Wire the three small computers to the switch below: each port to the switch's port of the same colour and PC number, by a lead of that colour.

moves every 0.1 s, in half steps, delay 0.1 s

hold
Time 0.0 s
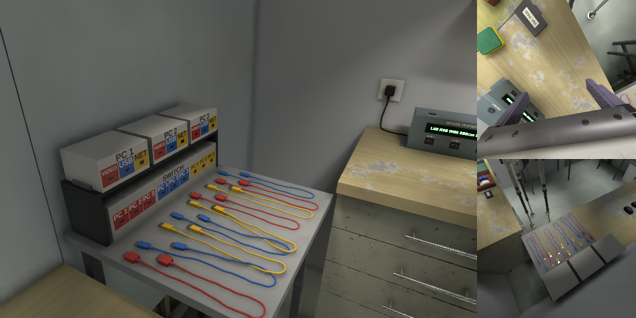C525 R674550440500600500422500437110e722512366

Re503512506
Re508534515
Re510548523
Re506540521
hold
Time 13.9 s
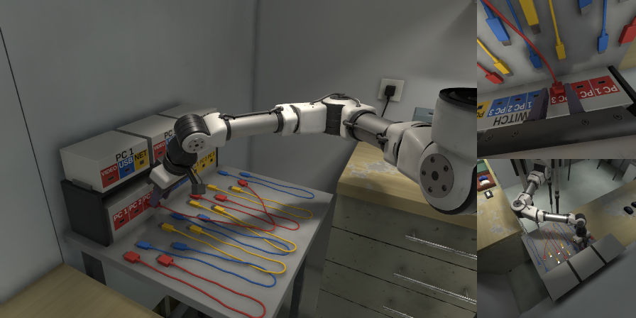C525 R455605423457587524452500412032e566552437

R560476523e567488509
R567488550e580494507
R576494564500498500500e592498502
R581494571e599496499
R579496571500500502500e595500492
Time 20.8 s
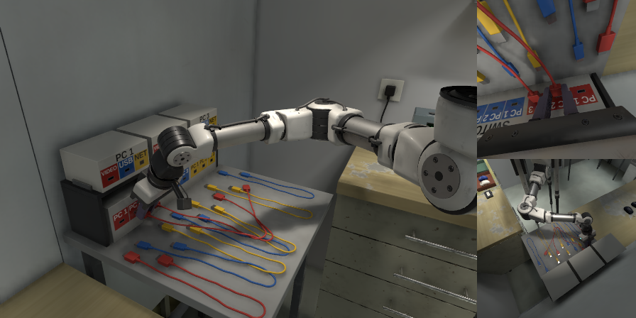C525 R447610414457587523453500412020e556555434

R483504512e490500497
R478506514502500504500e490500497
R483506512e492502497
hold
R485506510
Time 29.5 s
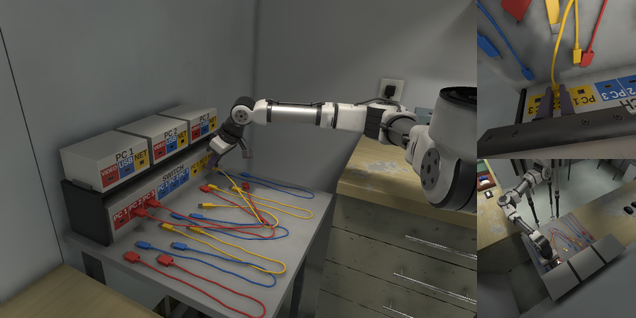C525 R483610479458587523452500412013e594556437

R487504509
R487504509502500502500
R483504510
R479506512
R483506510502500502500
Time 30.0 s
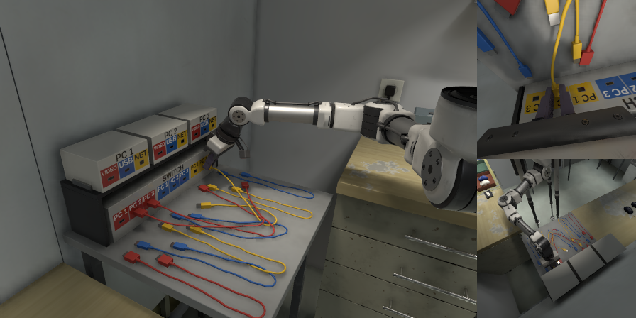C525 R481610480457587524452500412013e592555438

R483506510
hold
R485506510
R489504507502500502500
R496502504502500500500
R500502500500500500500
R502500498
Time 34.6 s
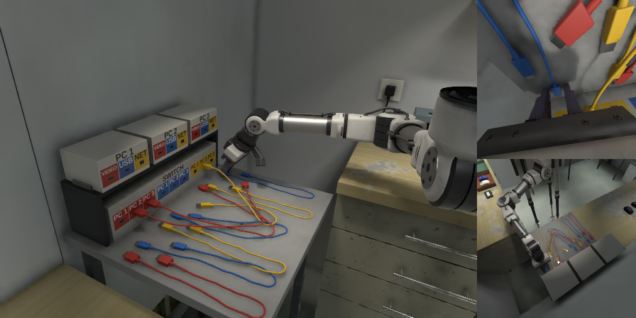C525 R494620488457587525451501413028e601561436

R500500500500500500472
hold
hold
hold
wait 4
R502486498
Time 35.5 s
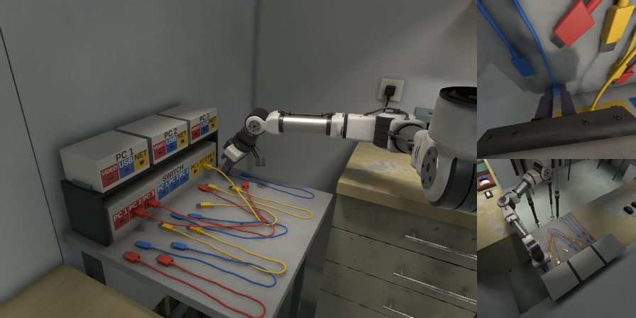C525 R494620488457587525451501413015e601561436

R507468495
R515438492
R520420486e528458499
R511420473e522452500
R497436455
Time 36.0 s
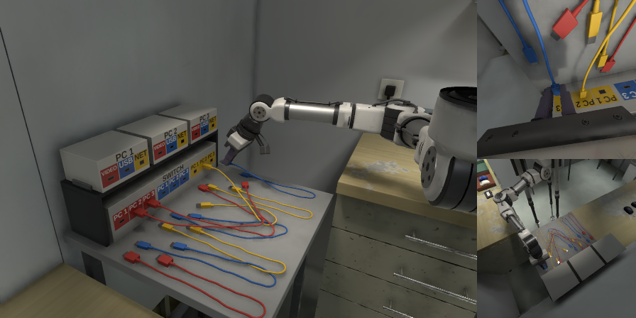C525 R497607486457586525451501413015e605556436

R479462431
R463484412500498500500
R453496398e479492506
R451500396e473490507
R454506406e465492508
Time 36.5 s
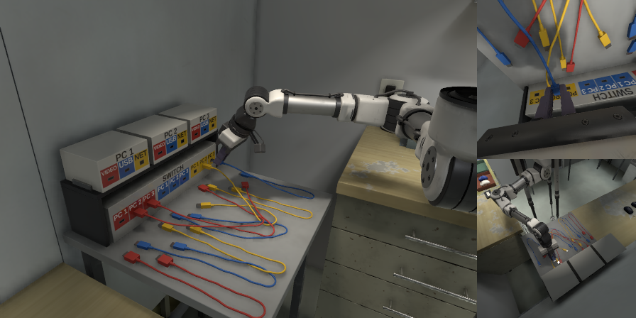C525 R490600468457586525452501412015e605550436

R456518425498498500500
R461536455
R465550484
R474550501
R483538506
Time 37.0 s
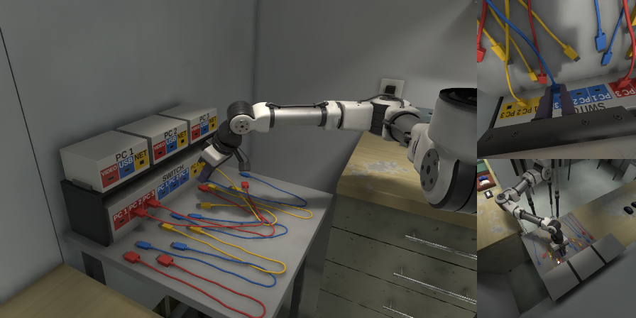C525 R480606452457587524452500412015e596553437

R492520503
R498508502
hold
hold
hold
R491494505e494492501
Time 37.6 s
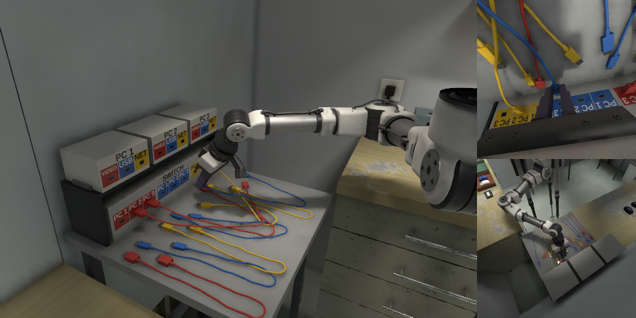C525 R478612453456587524452500412015e594556437

R483492510e484490502
R474492513e475490503
R474496513
R478496514
R483498508
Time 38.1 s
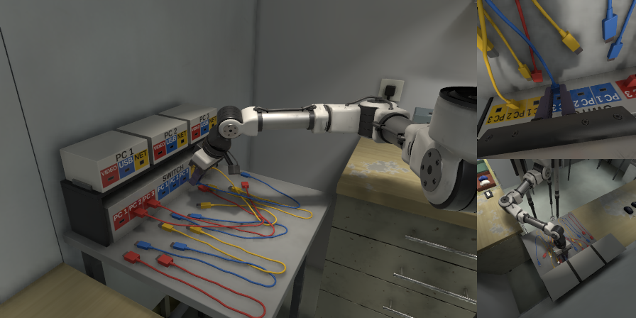C525 R473610455456587524452500412015e589555438

R487500507
R487502507
R487502509502500502500
R485504508
R481506512502502504500
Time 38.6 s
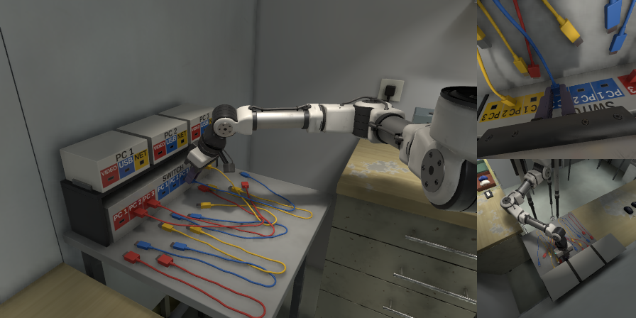C525 R470610457456587524453501412015e586555438

R476506514
R478506514502500504500
hold
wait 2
R489504507
R494502503502500502500
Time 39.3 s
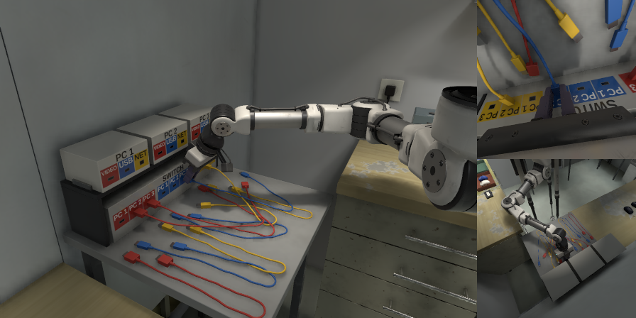C525 R469610458456587524452500412015e584555438

R498502502500500500500
R500502500
R502502500
hold
hold
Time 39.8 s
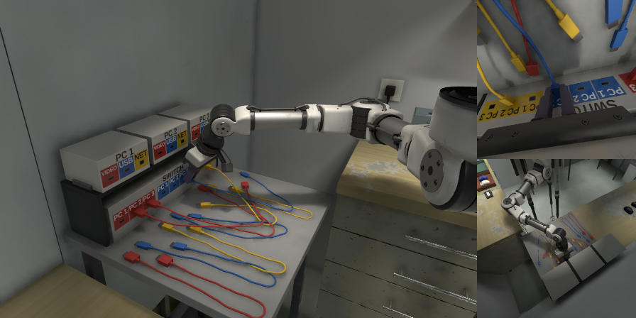C525 R469610458456586524452500412015e585555438

R498500502
R494502503500500498512e492490501
hold
R494502503
hold
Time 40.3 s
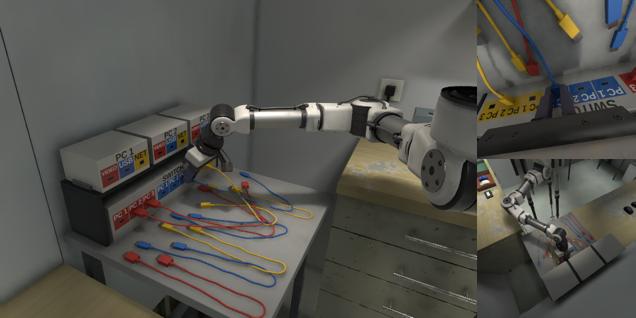C525 R469610458457587524452500412015e584554438

hold
hold
R502496500
R511488495
R523476488
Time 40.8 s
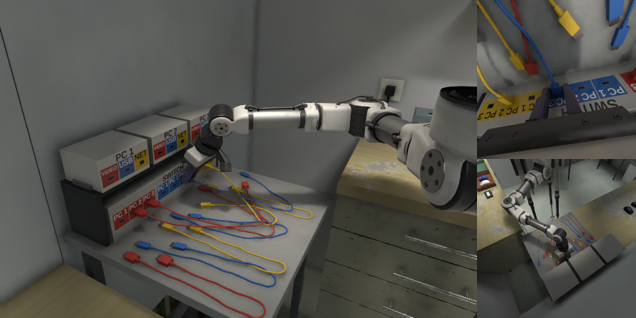C525 R468610458457587524452501412027e584554438

R544460481
R564450481500502500473
R589462492500504500500e590478490
R604480505500508500500e600486483
R599492515500508500500e591490480
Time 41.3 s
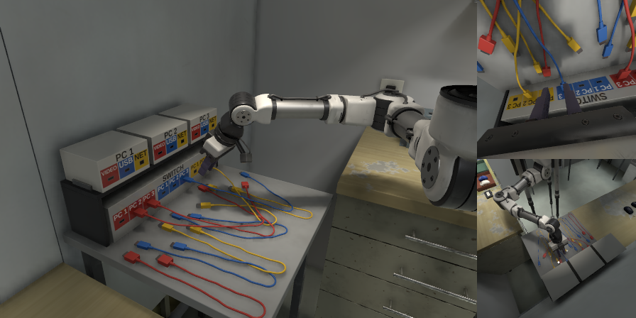C525 R481601455457587525451501413027e597550437

R579500515498508500500
R547508513
R519516508
R501514506
hold
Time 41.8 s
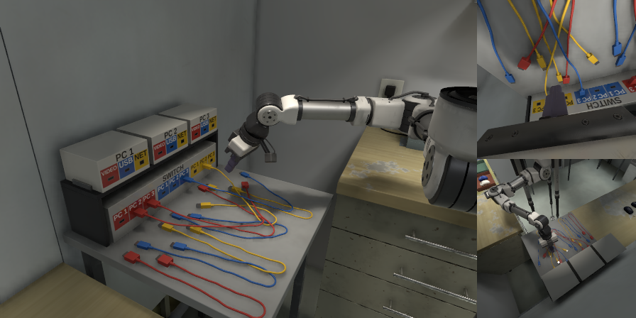C525 R498602458458587527446500416000e613550434

hold
R500500498
R498502500
R491512505500496500500
R481528510500492500500
R470550515
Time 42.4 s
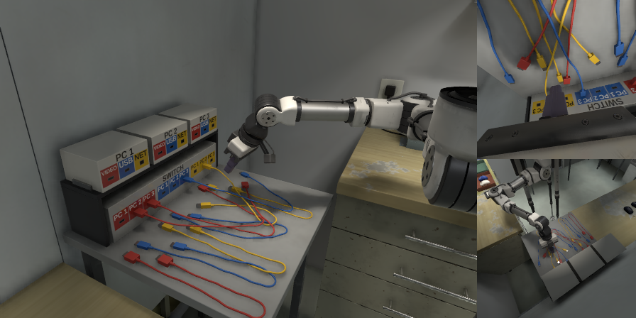C525 R497603459458587526447500415000e612551434

R466564520e463530508
R470558519e467524507
R480540514502500500525
R491520505
hold
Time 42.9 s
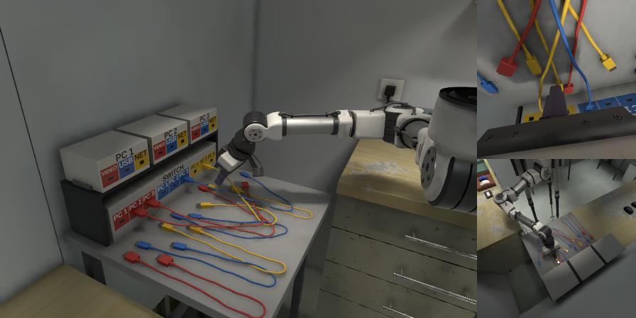C525 R490616463457587525450500414000e604558435

hold
hold
hold
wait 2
R494510503
R489518505498498500500
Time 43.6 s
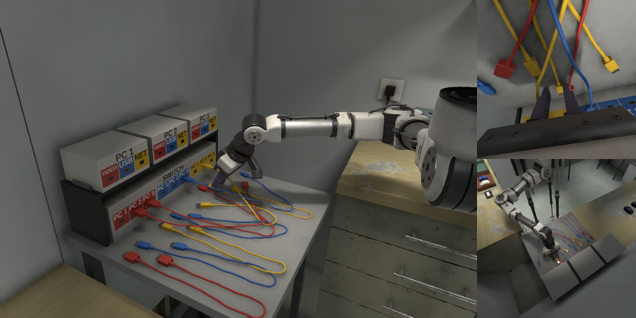C525 R490617463457586526450501414025e604558435

R487518505
R490514503
R494506501
hold
hold
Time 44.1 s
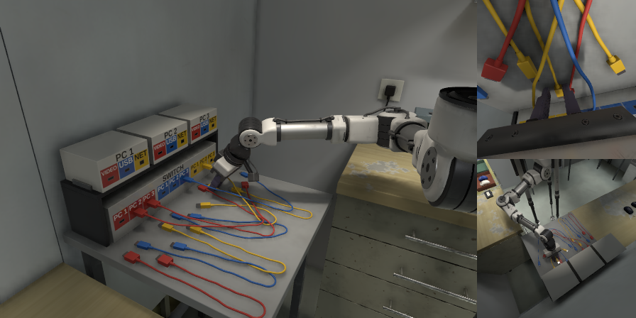C525 R487620464457587525450500413025e602560436

R500500500500500500475
hold
hold
hold
hold
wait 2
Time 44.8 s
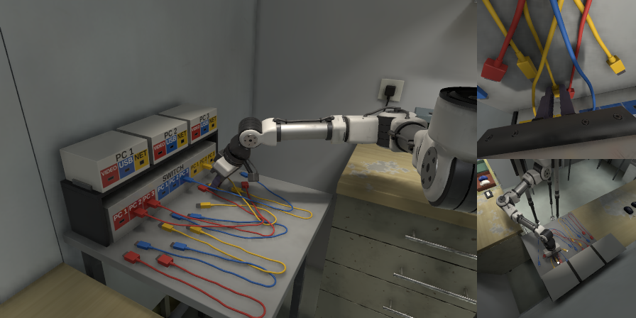C525 R487620464457587525450500413013e602560436

hold
R504488498
R509472495
R517444490
R525424489e526456499
R530422499e530452497
R532434518
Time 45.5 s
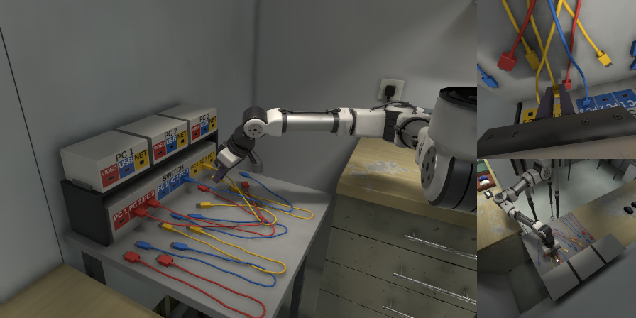C525 R490612463457587525450500413013e606555435

R533460550500498500500
R534482576
R529502584500498500500e504504498
R520516577500498500500e494508501
R504536559e483514504
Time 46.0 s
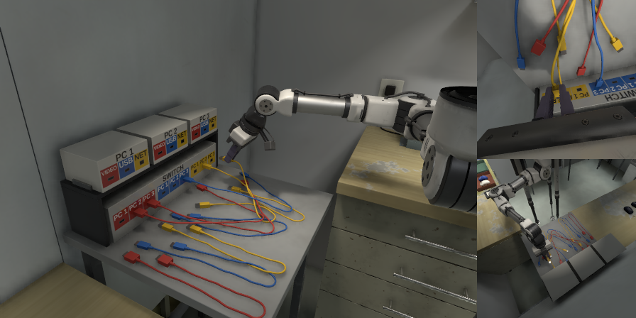C525 R498601475457587524451500413013e611551434

R488552539
R482550522
R485536512
R494518503
R498506500
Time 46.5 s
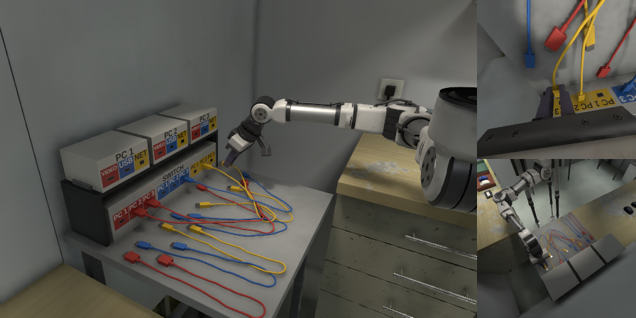C525 R496611485456587524452500412013e605556435

hold
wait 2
R493496505
R485492510500498498500
R481492512
R479494510
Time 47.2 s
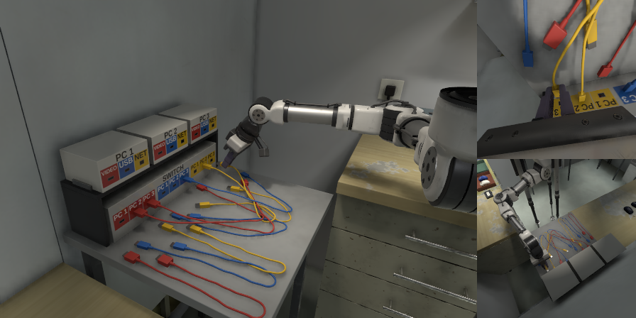C525 R495611486457587524452500412013e603556436

R483496508
R485498508
R487500509
R487500507
R487500507502500502500
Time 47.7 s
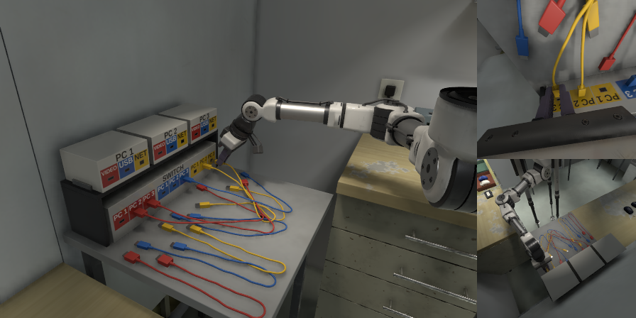C525 R491610488457587524452501412013e598556437

R487502507
R485502508502500502500
R485504508
R483504510502500502500e486496502
R479506512504500504500
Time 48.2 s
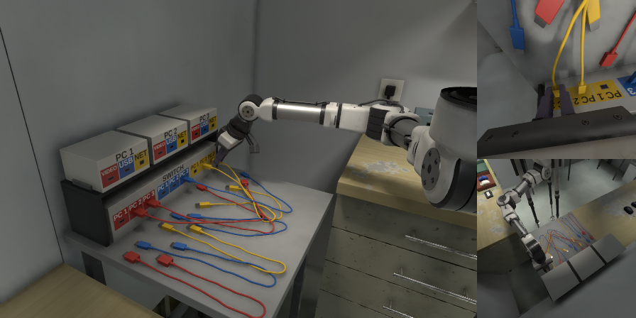C525 R488610490457587524453501412013e596557437

R481506512
hold
hold
hold
R489504507502500502500
R496502502500500500500
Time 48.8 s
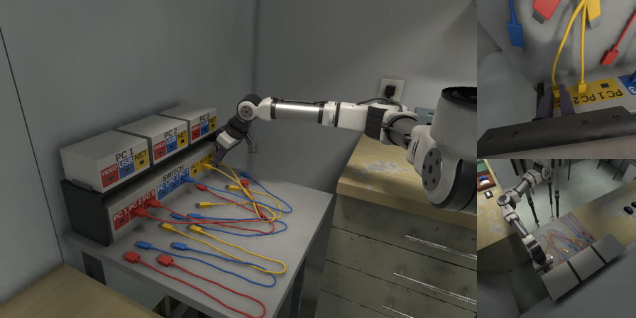C525 R487610490456587524452501412013e595556437

R500502500
R502500498
R502500498500500500500
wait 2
R498500500
R494500503500500500512
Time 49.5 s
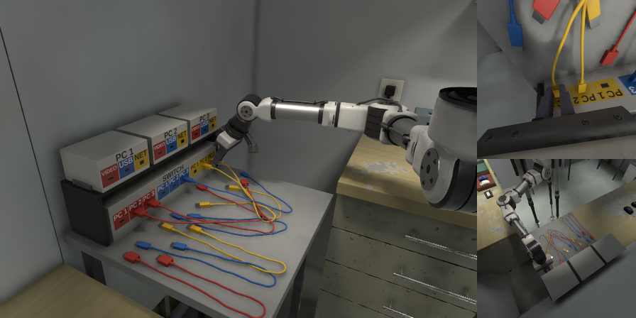C525 R487610490456587524452501412013e595556437

R494500503
R494500503500500500500
hold
R502498500
R511490495
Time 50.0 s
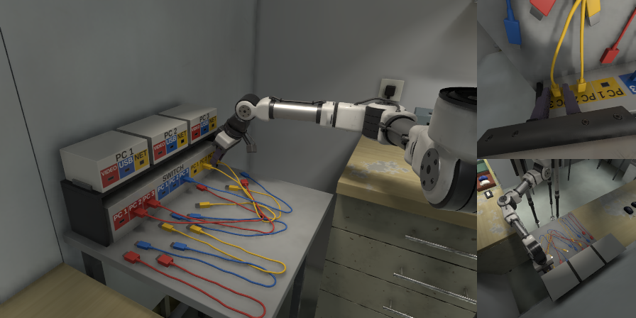C525 R486610490457587524452501412025e594556437

R519478488
R533462477
R538454464500500500475e549474493
R522464444e543476493
R496480425e523480496
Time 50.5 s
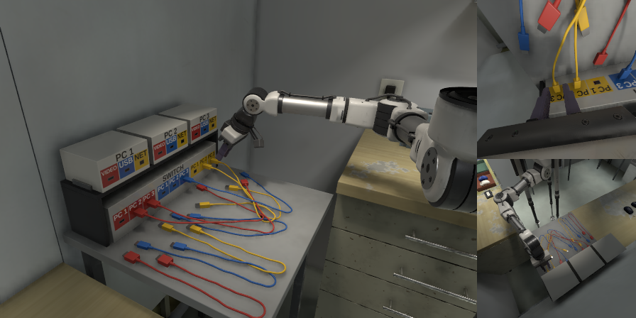C525 R492603486457587525452501412025e601553437

R476492405e508488499
R469496392e496490502
R466498384e490494503
R464500383e477492506
R464498383e469492507
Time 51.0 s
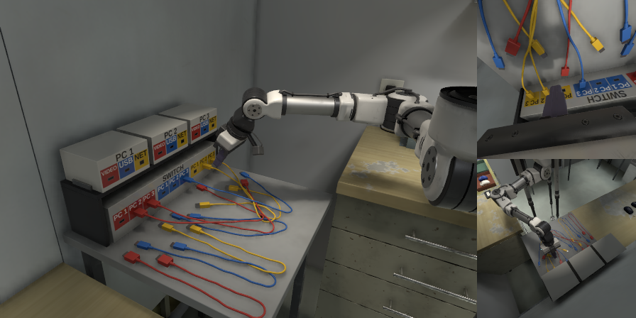C525 R489600465457587525452501412000e604549436

R464498385e463498508
R464496385e455500507
R466500388e449500509
R468498402e451498507
R474506421e455504505
